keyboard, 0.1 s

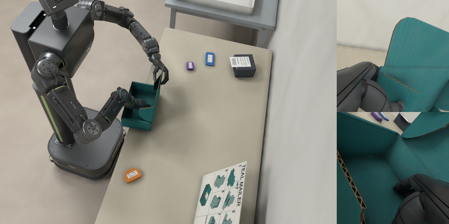R -65 1560 1001, 2 100 1, 97 -2 23, 81, tips 13 -7 103, 18 88 105, 3 89 105, -11 90 102, -24 88 86. L 29 1396 1072, -23 53 -82, -96 0 26, 20, tips 13 -24 104, 17 -56 104, 3 -56 105, -10 -54 102, -23 -56 92. Base. Camera 2373, 5 84 54, 100 -6 0

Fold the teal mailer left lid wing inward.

L> d1 w8 e1 z11 thumb 0 7 1 index 0 -6 1 middle 0 -6 1 ring 0 -8 0 little 0 -7 0
